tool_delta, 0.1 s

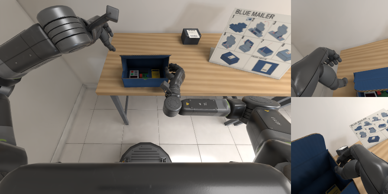R 117 374 414, -35 23 91, 82 -39 42, 0, tips 16 40 124, 20 58 126, 4 52 123, -12 52 120, -27 53 110. L -139 240 417, 22 87 45, 28 38 -88, 50, tips 15 -14 124, 21 -79 125, 3 -80 125, -13 -80 121, -28 -82 109. Base. Head 0 55. Camera 1355, 0 85 53, 100 0 0

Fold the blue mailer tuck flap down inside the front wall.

R496501501497507494500t495512495i500488496m500500500r500500500l500500500 L548498499486484516508t500505500i500496500m501496500r500496500l500496500 B500500500
